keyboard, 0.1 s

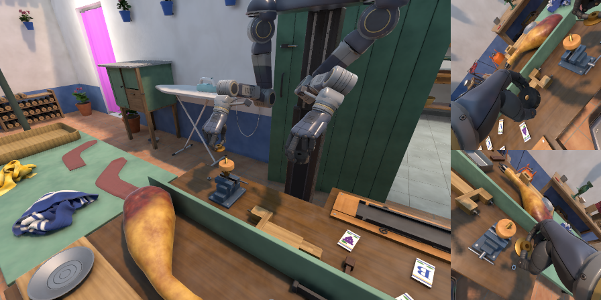R -43 372 723, 0 100 0, -50 0 -86, 11, tips 18 28 107, 17 64 109, 6 45 62, -10 42 56, -22 42 51. L 216 322 565, 0 100 0, 84 0 55, 52, tips 14 -13 125, 24 -79 125, 6 -80 125, -10 -43 56, -22 -42 51. Base. Camera 555, -2 46 89, 100 4 0

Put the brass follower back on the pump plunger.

R> d7 r2 s17 x11 L> x15
